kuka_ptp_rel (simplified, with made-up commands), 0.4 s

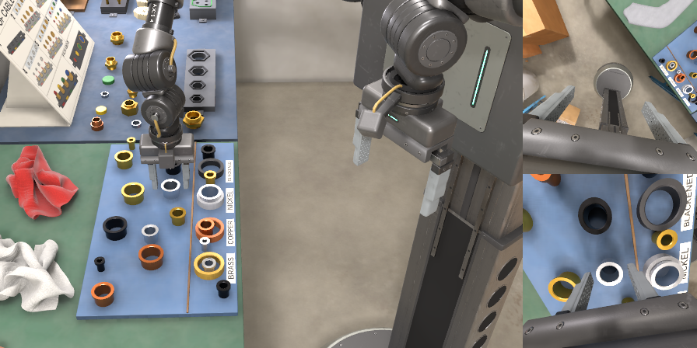R joints 76 64 -120 106 -51 -16 -108, 374 -453 47, 0 -1 -100, -83 55 0, 57. L joints 133 23 -96 131 -70 36 -158, 363 136 465, 0 0 -100, 0 -100 0, 110. Torso joints 905. Camera 895 547 1020, -47 -60 -65, -80 60 2

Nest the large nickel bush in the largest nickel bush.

R: PTP_REL {A1 0.08, A2 0.00, A3 0.03, A4 -0.03, A5 -0.12, A6 0.08, A7 -0.01}
R: GRIP(30.6)
L: PTP_REL {A1 -0.02, A2 0.00, A3 -0.04, A4 -0.06, A5 -0.02, A6 -0.01, A7 -0.09}
